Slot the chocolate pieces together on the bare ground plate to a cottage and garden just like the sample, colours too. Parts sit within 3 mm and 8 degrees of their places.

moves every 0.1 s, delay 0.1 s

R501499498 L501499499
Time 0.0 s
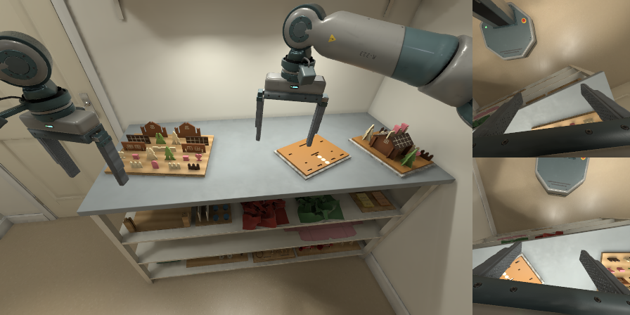C540 R531580363500600500402500519128e601528317 L413587335500600500402500519128e348512280 E511540

B502500497
B506501488
L501499499 B511503477
B517504465
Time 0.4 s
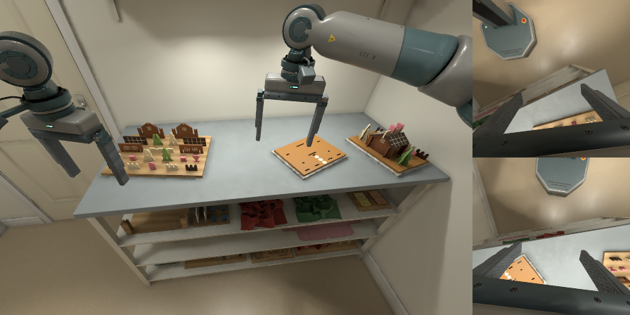C539 R531579364500600500402500519128e601528319 L414587335500600500402500519128e348512279 E511540

B523504454
B528505445
B532505437
B535506430
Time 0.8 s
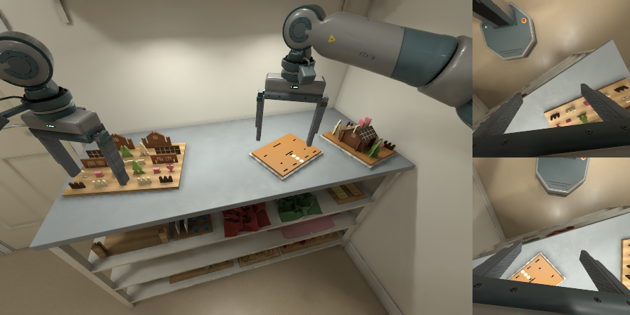C540 R531580364500600500402500519128e599528318 L414587335500600500402500519128e348511275 E511540

B537506426
B539506423
B539505422
B539506422
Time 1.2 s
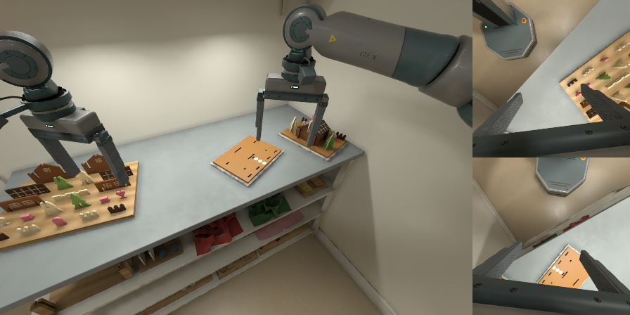C540 R531579363500600500402500519128e599528318 L414587335500600500402500519128e347511274 E511540

B537506425
B535506429
B532505436
B528505444
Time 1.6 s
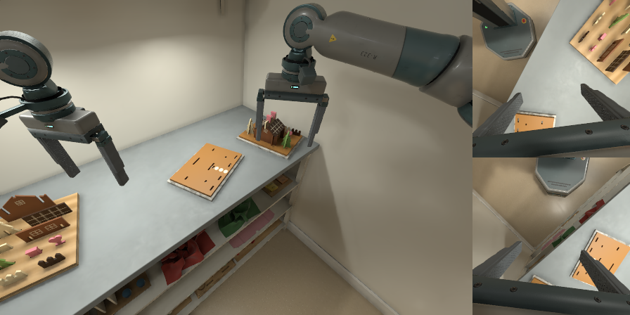C540 R531580363500600500402500519128e599528317 L413587334500600500402500519128e347511274 E511540

B523504453
B518503463
B513502474
B507502486
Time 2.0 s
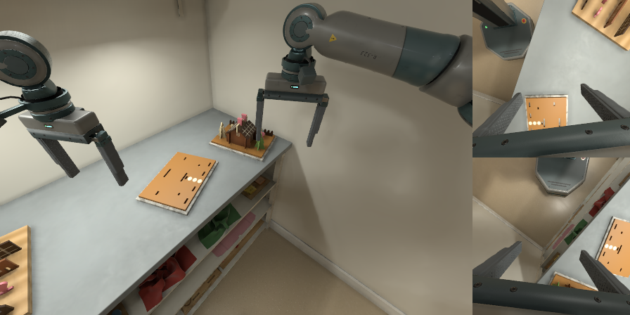C540 R531580363500600500402500519128e600528317 L413587334500600500402500519128e347512277 E511540

hold
hold
hold
hold
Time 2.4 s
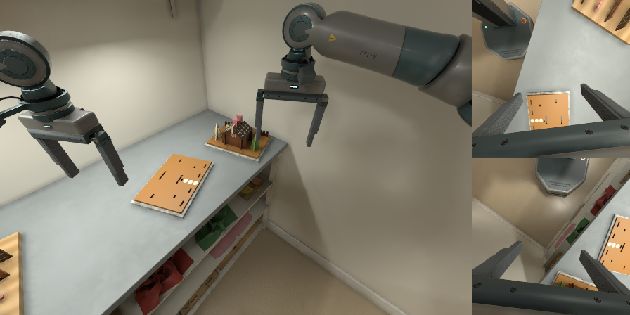C540 R531579363500600500402500519128e601528317 L413587335500600500402500519128e348512280 E511540

hold
E502500
E517501
E544502
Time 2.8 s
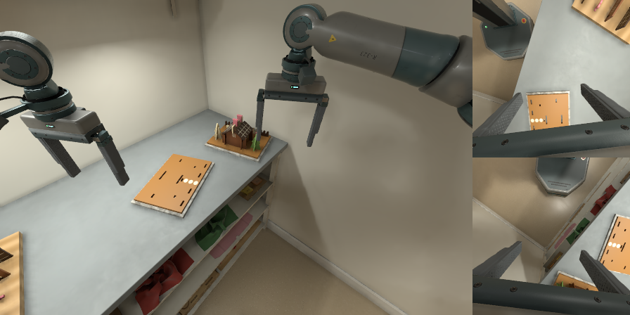C540 R532580363500600500402500520128e601528316 L414587335500600500402500520128e349512281 E511540

R500498497 E579504
E610505
E632506
E640507
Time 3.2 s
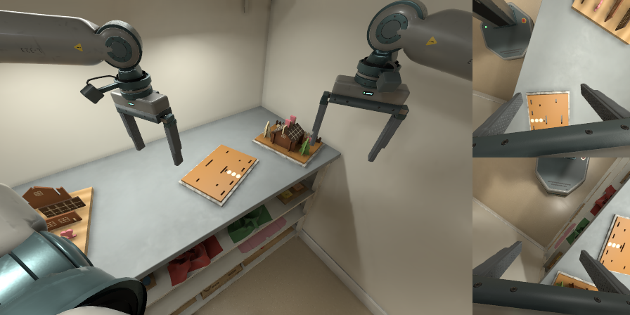C541 R574579344500600500414500551128e625528278 L454587357500600500414500551128e374511328 E531541

E634507
E613506
E582504
hold
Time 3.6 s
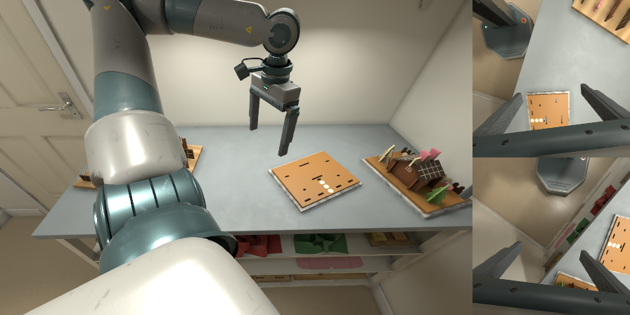C542 R622579288500600500454500589128e630527205 L527586362500600500454500589128e443511379 E563543

hold
hold
hold
hold
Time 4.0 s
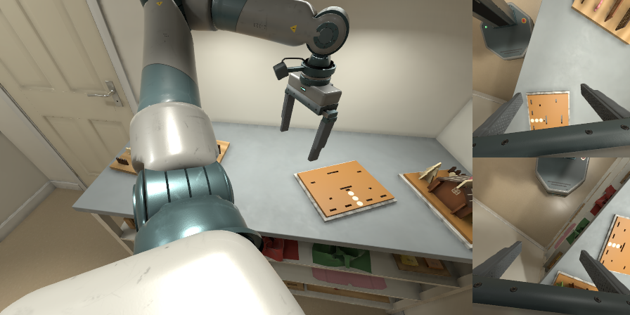C542 R628578274500600500464500593128e626527190 L541586358500600500464500593128e460511384 E569543

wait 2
B501499503
B505496516
B511491534
B515488547
B516487550
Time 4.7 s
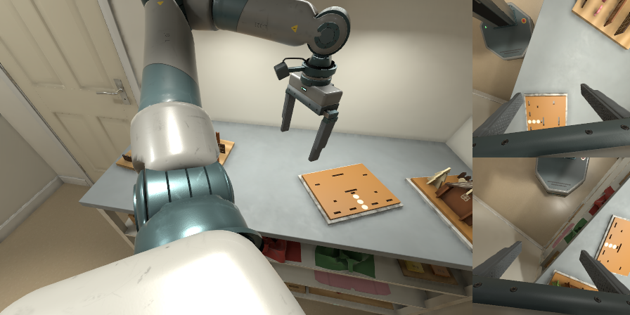C542 R628578274500600500464500593128e627527190 L542586358500600500464500593128e461511384 E569543

B514489542
B508493526
hold
hold
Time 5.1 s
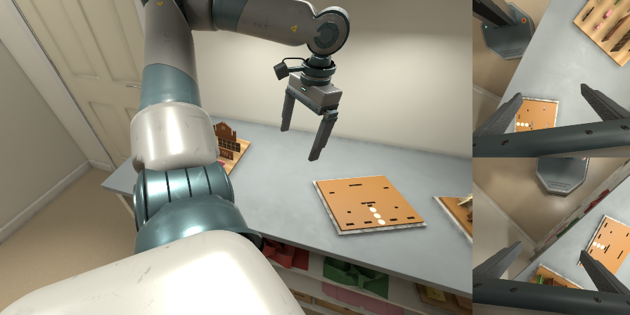C542 R628579274500600500464500593128e625527190 L541586358500600500464500593128e459511384 E569543

hold
hold
hold
hold
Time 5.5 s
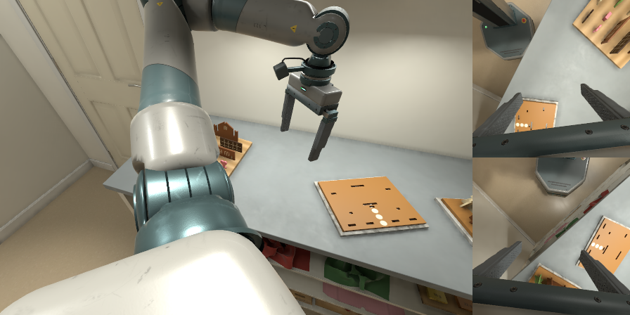C542 R628578274500600500464500593128e627527190 L541586358500600500464500593128e461511384 E569543

hold
hold
hold
Le503493497
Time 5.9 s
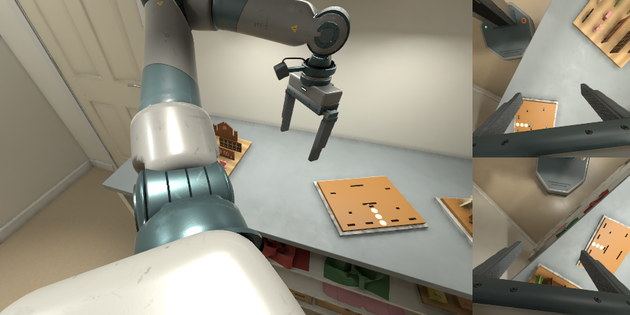C542 R628579274500600500464500593128e626527190 L541586358500600500464500593128e460511384 E569543

Le502484493
Le503474488
Le503468484
Le504466482
